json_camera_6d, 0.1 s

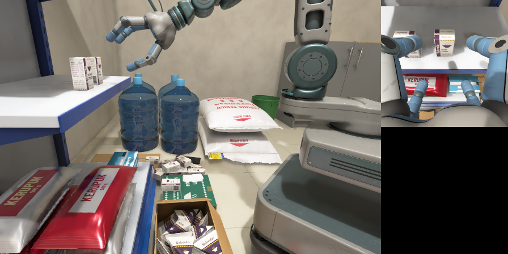R -188 -219 600, -86 50 10, 30 32 90, 102, tips 0 -61 157, 61 0 158, 0 61 158, -61 0 158. Camera 644, 4 -94 -33
{"arm": {"position": [-0.188, -0.219, 0.600], "rotation": [-0.419, -0.800, 0.429, 0.300, 0.324, 0.897], "gripper": 0.102, "thumb": [0.000, -0.061, 0.157], "index": [0.061, 0.000, 0.158], "middle": [0.000, 0.061, 0.158], "ring": [-0.061, 0.000, 0.158]}}

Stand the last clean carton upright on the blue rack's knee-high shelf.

{"arm": {"position": [-0.148, -0.192, 0.614], "rotation": [-0.425, -0.796, 0.430, 0.305, 0.321, 0.896], "gripper": 0.103, "thumb": [0.000, -0.061, 0.157], "index": [0.061, 0.000, 0.158], "middle": [0.000, 0.061, 0.158], "ring": [-0.061, 0.000, 0.158]}}
